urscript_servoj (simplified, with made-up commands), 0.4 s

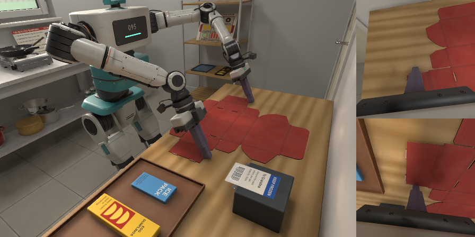R joints 100 36 -124 88 -106 47 -117, 621 -231 16, 45 0 -89, 1 100 0, 0. L joints 100 37 -123 87 -105 47 59, 625 240 16, 44 0 -90, -1 -100 0, 0. Torso joints 322. Base. Camera 867 -748 480, -49 72 -50, 84 54 -5
right: servoj([1.7498, 0.6346, -2.1638, 1.5370, -1.8568, 0.8235, -2.0395])
right: rq_move(255)
left: servoj([1.7414, 0.6517, -2.1526, 1.5143, -1.8291, 0.8185, 1.0235])
left: rq_move(255)
set_torso([0.322])
set_base([0.000, 0.000, 0.0000])

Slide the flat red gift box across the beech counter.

right: servoj([1.7666, 0.7419, -2.1564, 1.7589, -1.9639, 0.8946, -1.9237])
left: servoj([1.7894, 0.7535, -2.1880, 1.7476, -1.9420, 0.8655, 1.1723])
